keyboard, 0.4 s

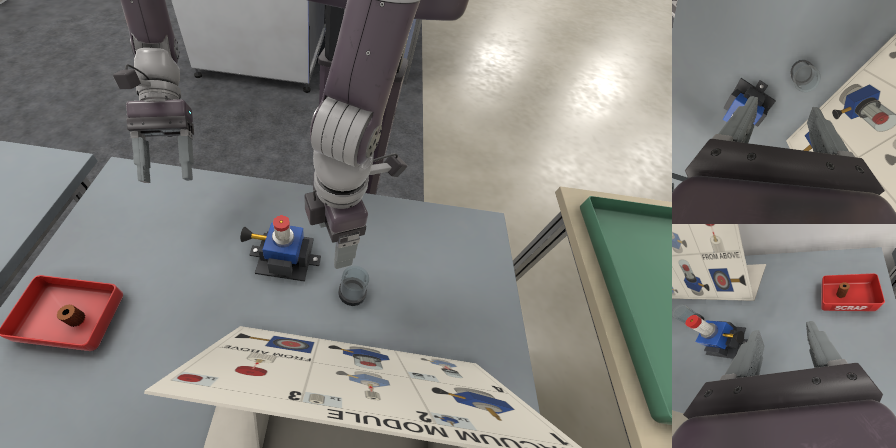R -272 464 422, 11 57 -81, -99 0 -13, 61. L 27 476 304, 1 100 0, 31 0 -95, 71. Base. Camera 1449, 5 82 58, 100 -6 0

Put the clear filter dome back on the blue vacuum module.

L> d34 f24 s19 q30 z5
